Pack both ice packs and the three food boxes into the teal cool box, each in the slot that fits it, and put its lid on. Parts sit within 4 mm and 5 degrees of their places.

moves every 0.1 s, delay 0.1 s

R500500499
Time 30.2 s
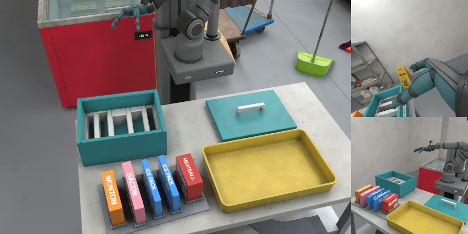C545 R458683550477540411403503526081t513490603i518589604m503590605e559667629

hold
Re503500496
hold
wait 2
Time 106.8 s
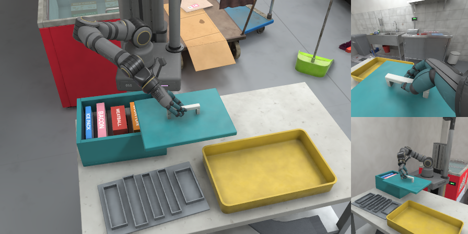C545 R504714472572568514520500402012t513527604i518551605m503552605e416690554

R435499515500501500500e469519534
R436499519e471519537
R437498521e475518538
R437498521e479518537
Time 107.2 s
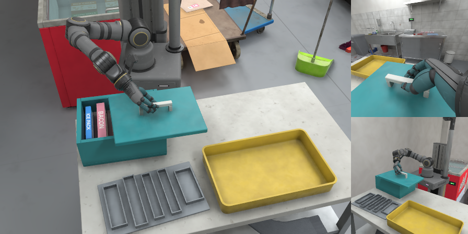C545 R480714478572568513518499402012t513527604i518551605m503552605e405697567

R438499521e483518535
R442500520e487517531
R448501518501500500500e490516528
R460503513
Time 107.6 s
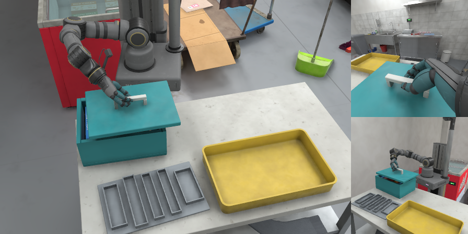C545 R459715486572568513518499402012t513527604i518551605m503552605e400703579

R472505509
R485505505
hold
hold
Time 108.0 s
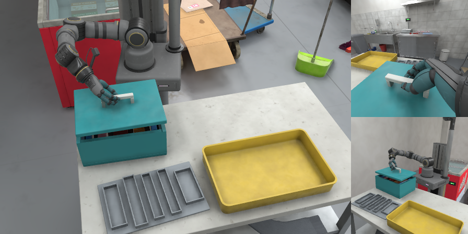C545 R451716488572568513518500402012t513527604i518551605m503552605e399706582

hold
hold
hold
hold
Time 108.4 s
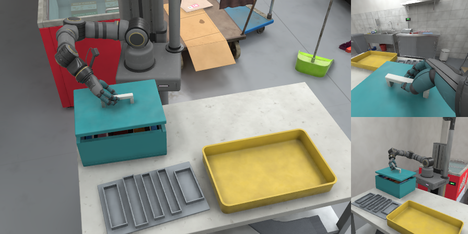C545 R451716488572568514518500402012t513527604i518551605m503552605e399706582

R501499500
hold
R501499500
hold
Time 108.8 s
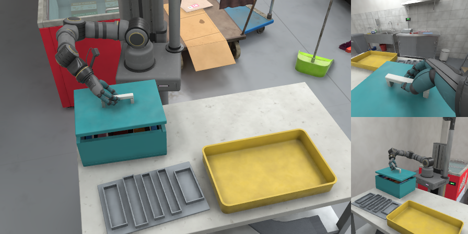C545 R452716488572568514518500402012t513527604i518551605m503552605e399706582

hold
R500504499500502500500
R500510498500504499500
R499513498
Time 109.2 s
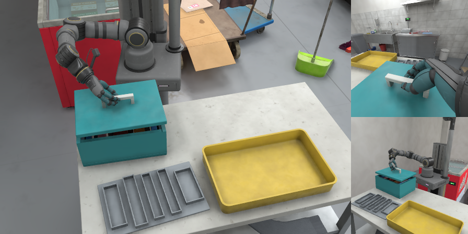C545 R452718488572568512516500401012t513527604i518551605m503552605e399706583

R499513498500502499500
R499511499
R500509500
R500506500
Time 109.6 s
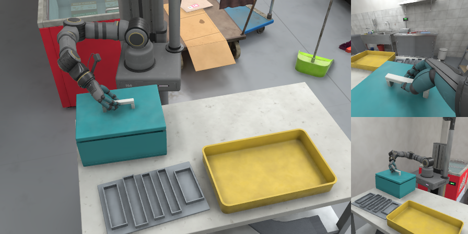C545 R452722487573567511515500401012t513527604i518551605m503552605e398707584

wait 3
R500501500t502507498i500496498m500498499
Rt499500500i500499500m500499500
Rt500499500i500501500m500501500
R500499500t500498500i500501500m500502500
R500498500t500498500i500502500m500503500
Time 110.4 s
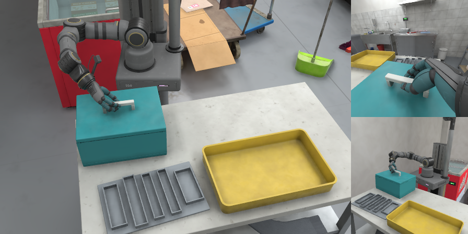C545 R452724488573567511515500401014t513526604i518552605m503553605e398708584

R500496499t500497500i500503500m500503500
R500489499t500492500i500509500m500508500
R500481500t500487500i500514500m500513500
R498468501t500488500e502489498
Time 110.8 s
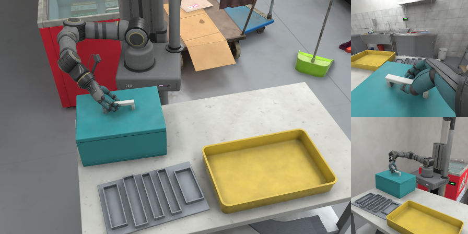C545 R452721487573567511515500401026t513520604i518559605m503559605e399706584

R496457503e503485497
R491448507e503483501
R486444511e504480502
R483447512e504482503
